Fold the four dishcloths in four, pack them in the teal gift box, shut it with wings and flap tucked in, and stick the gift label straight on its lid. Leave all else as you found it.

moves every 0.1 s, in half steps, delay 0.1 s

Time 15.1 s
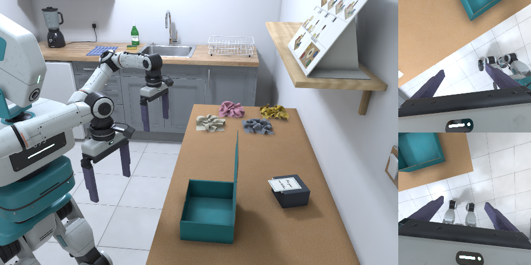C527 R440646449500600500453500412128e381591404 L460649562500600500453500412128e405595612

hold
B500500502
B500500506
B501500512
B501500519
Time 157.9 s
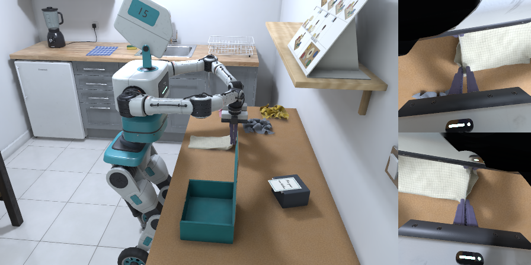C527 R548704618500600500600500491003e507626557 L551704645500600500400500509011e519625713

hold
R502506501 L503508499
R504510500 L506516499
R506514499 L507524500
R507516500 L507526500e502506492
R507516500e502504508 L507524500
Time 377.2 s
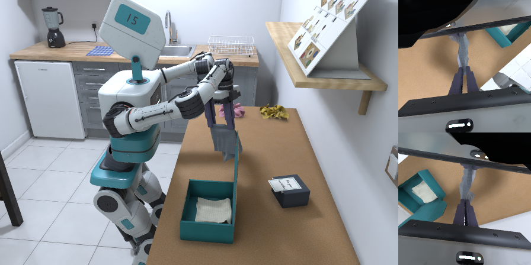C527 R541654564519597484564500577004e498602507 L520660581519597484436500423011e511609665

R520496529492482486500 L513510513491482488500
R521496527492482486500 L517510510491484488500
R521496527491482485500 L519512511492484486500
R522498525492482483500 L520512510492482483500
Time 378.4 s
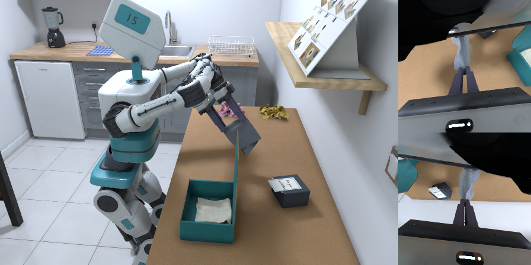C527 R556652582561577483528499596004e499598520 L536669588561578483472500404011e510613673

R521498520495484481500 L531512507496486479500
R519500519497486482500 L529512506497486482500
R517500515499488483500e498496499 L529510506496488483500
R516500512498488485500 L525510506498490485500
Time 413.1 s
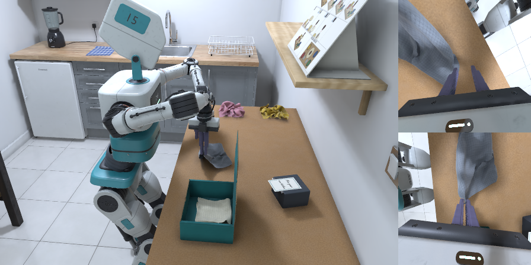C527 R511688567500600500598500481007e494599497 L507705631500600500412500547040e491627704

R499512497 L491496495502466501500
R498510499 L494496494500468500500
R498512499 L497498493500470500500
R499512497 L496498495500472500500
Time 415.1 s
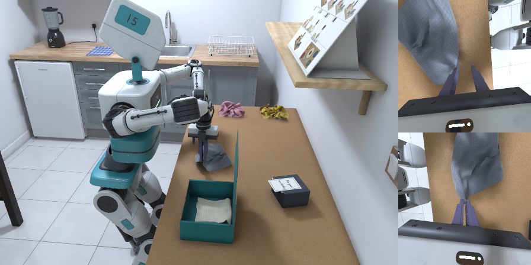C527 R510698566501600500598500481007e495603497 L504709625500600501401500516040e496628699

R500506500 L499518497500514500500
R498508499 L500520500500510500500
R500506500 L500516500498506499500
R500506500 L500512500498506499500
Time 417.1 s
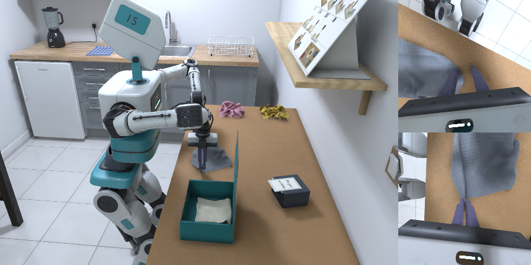C527 R509708566500600500600500499007e498609498 L503714632501600499455501590041e490629705

R500508500500496500500 L497504512503536502500
R498508499 L497504512502534501500
R498506499500498500500 L498504511502522501500
R500506500e501496503 L496504510502510501500
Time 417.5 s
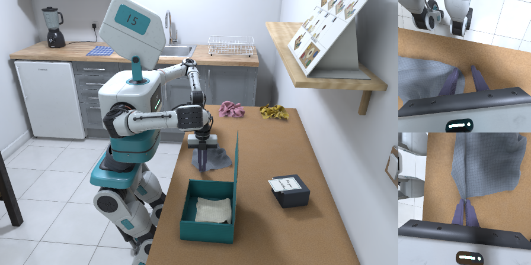C527 R509710565500600500600500502007e498611498 L503714635501600499479501598041e488629707

L498504508502504501500
R501502498 L499502506502502501500
R500502500
hold
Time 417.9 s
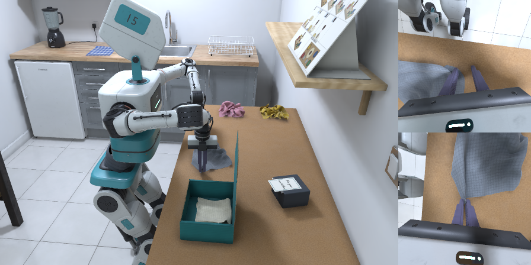C527 R509710565500600500600500502007e498610498 L502714636501600499482501598041e487629707

hold
R500500500
hold
L499494502502498501500
R500498500 L496484502502494501500
R500496500500498500500 L497482501500490500500
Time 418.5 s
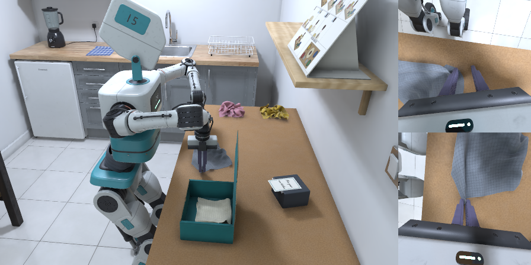C527 R509710565500600500600500502007e498610498 L502713636500600500481500598040e487629707

R502496501 L498484499500488500496
R502498501 L497486498500484500500
R502498501500498500500 L495488497500478500493
R500496500 L493490496500470500500e504490493
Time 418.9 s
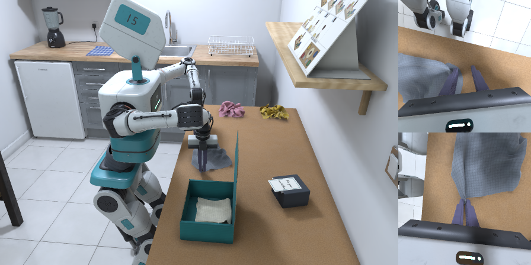C527 R509710565500600500600500503007e498610498 L501709636500600500471500596040e487628708

R500496500 L491492495500466500496
R500498500500498500500 L491494492500464500500
R502498501 L491496492500464500497
R502498501 L493498493500466500500
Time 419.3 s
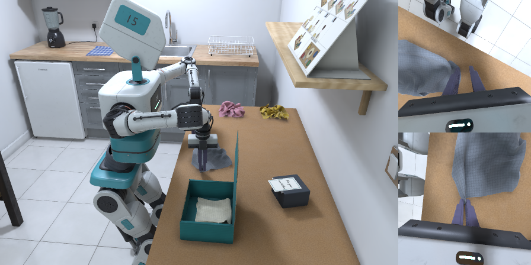C527 R509709566500600500600500505007e498610498 L500708634501600500447500585026e487626707

R500496500500498500500 L494500494500466500497
L494500494500468500500
R502498501 L494500494500468500496
R502498501500498500500 L494500494499468502500
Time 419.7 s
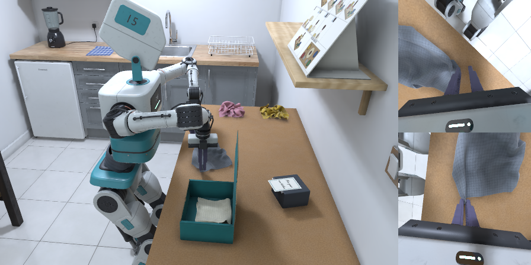C527 R509708566500600500600500505007e498610498 L498708633501600500427500569019e489627706

R502496501 L496500495499470502500
L496500495500472500500
R500498500500498500500 L495500497500474500500
R500498500 L495502497500476500500
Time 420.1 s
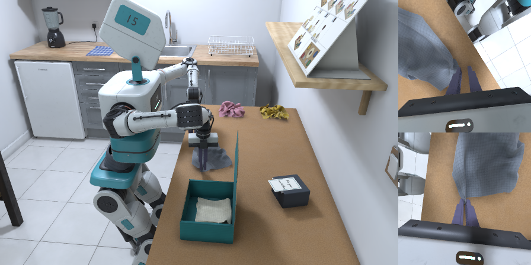C527 R510708566500600500600500507007e498610498 L497708632500600500414500550020e489627705

R502496501 L495502497500478500496
R502496501500498500500 L495500497500480500500e505492496
L495500497500480500494
R500498500 L494502499500480500500
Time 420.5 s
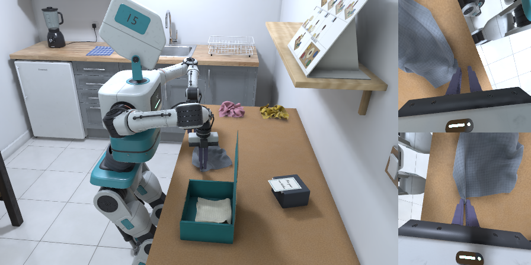C527 R510707566500600500600500508007e498609498 L496707631500600500406500535020e490627705

L494504499502482501500
R502498501500498500500
L500500500500498500500
hold
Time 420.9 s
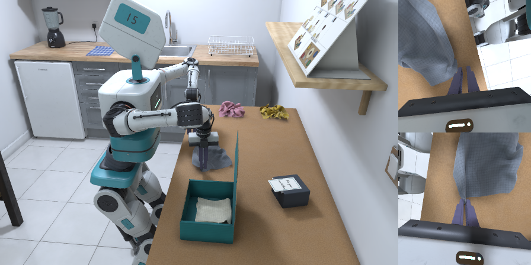C527 R510707566500600500600500509007e498609498 L495708631500600501403500525014e491627704

hold
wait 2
R500498500 L504506490500502500500
L505512480500504500500
R500498500 L505514480500506500500
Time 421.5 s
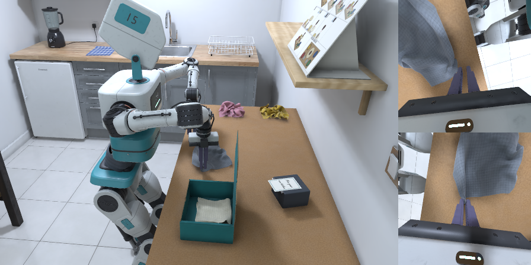C527 R510706566500600500600500509007e498609498 L495709630500600500403500526014e492627704

R500498500 L504514486
L504516490
L502516492
L501514494
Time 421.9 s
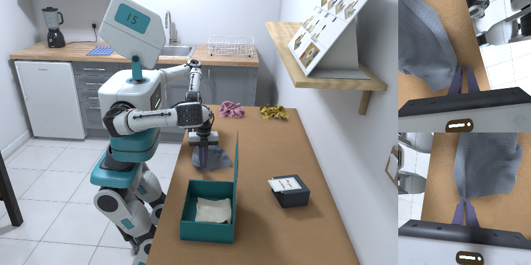C527 R510706566500600500600500509007e498608498 L496712627500600501404500529014e495629700

L501510498
L500506500
R502500501
R503500499
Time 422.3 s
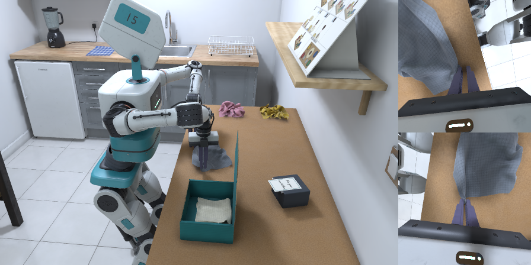C527 R510706566500600500600500509007e498608498 L497714626500600500404500529013e496630699

R503500499500498500500 L498504503
R506502499500496500500 L498504508500502500500
R507504500500494500500 L495504511
R509504501500492500500 L494504513502502501500
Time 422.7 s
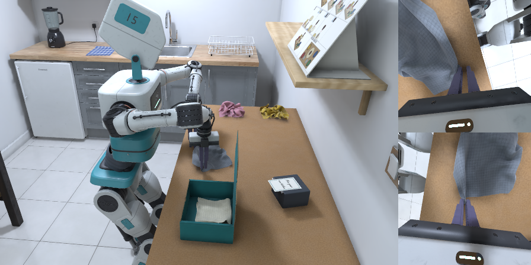C527 R511706566500600500599500510007e498609498 L497714626501600500404501529014e496630700

R510504499500492500500 L493504515
R510504499500490500500 L492504516501502503500
R510504499500490500500 L492504516
R509504501500492500500 L492504514502502501500
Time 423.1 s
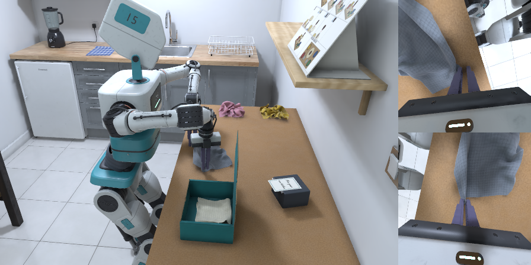C527 R513707566500600501599500517008e498610498 L496714629501600499405501531014e493630702

R507504500500494500500 L493504512
R504506500500496500500 L494502510
R503506499500496500500 L496502510
R501504498
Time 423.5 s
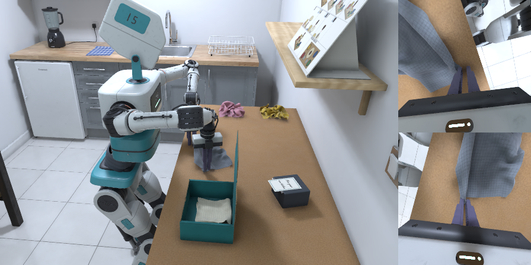C527 R514708566500600501598500522008e499611498 L495714630501600500405501532014e491630704

R501504498 L498504503502502501500
hold
hold
hold
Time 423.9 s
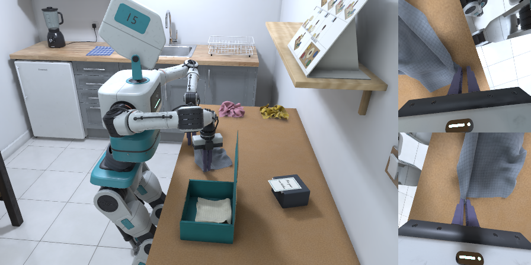C527 R514709565500600501597500523008e499612498 L494714631501600500405501532014e491630704

L498496503
R499500502500502500500 L499488502502498501503
R498498503 L502482501502496501500
R498498503500502500500 L504480500500496500515
R497498505500504500500 L509482501500494500500
